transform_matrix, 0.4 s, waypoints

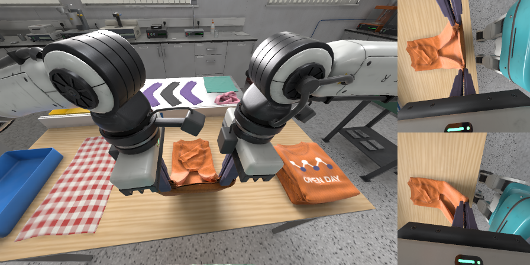R 298 -65 237, -2 12 -99, -100 -10 1, 4. L 282 79 240, 0 -5 -100, -99 -11 0, 4. Base. Head 0 46. Camera 151 0 550, 70 0 -72, 0 -100 0
right matrix: 0.095 -0.995 -0.022 0.298 -0.988 -0.097 0.119 -0.065 -0.120 0.010 -0.993 0.237; gripper: 0.004
left matrix: 0.105 -0.994 0.002 0.282 -0.993 -0.105 -0.051 0.079 0.051 0.004 -0.999 0.240; gripper: 0.004
base: 0.000 0.000 0.000
head: -0.001 0.798

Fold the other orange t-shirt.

right matrix: 0.095 -0.995 -0.020 0.301 -0.988 -0.096 0.118 -0.064 -0.120 0.008 -0.993 0.236
left matrix: 0.105 -0.994 0.002 0.286 -0.993 -0.105 -0.051 0.079 0.051 0.003 -0.999 0.238; gripper: 0.005
